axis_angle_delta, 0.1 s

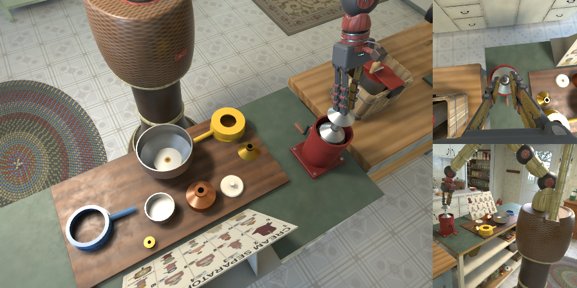R 802 68 283, 37 -18 -91, -42 -91 1, 25. Base. Camera 847 -585 907, -32 42 -85, 76 64 3

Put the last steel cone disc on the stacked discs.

position: 0.5 0.6 -0.3; rotation: 0.60 -0.79 0.08 0.4; gripper: 0.0
base: 0.0 0.0 0.0
